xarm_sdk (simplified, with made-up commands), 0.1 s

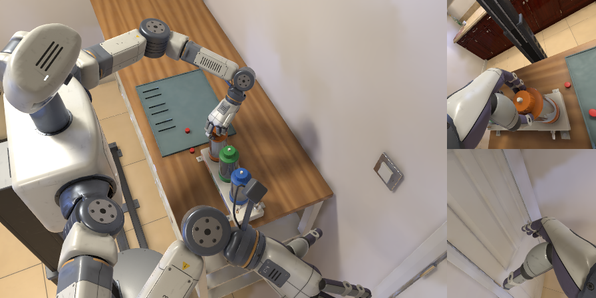R 436 -505 666, 88 0 -48, 6 -99 12, 96, tips 15 -12 123, 21 106 124, 4 106 125, -13 107 122, -28 104 102. L 499 176 185, 0 0 -100, 93 36 0, 48, tips 15 -15 125, 24 -78 126, 7 -79 126, -10 -41 66, -22 -40 58. Base. Camera 183 -637 1269, 23 54 -81, 93 -37 1
right.set_servo_cartesian([435.6, -505.1, 665.5, 166.5, -60.4, 15.2])
right.set_gripper_position(850)
right.move_thumb(14.9, -12.0, 123.1)
right.move_index(21.1, 105.6, 124.2)
right.move_middle(3.9, 106.3, 125.3)
right.move_ring(-12.6, 106.7, 121.6)
right.move_little(-28.1, 104.4, 102.2)
left.set_servo_cartesian([499.0, 175.7, 184.7, 180.0, -0.2, 111.3])
left.set_gripper_position(425)
left.move_thumb(14.6, -15.2, 124.5)
left.move_index(24.1, -78.0, 125.6)
left.move_middle(6.6, -78.5, 125.6)
left.move_ring(-9.8, -40.8, 65.7)
left.move_little(-22.0, -40.0, 58.3)
base.move(0.0, 0.0, 0.0)

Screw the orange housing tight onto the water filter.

right.set_servo_cartesian([435.1, -504.0, 666.1, 166.4, -60.4, 15.3])
left.set_servo_cartesian([498.8, 176.8, 184.7, 180.0, -0.2, 140.3])
left.set_gripper_position(428)
left.move_thumb(14.6, -15.0, 124.5)
left.move_index(24.1, -78.1, 125.6)
left.move_middle(6.6, -78.6, 125.6)
left.move_ring(-9.8, -39.9, 66.1)
left.move_little(-20.9, -39.9, 59.1)
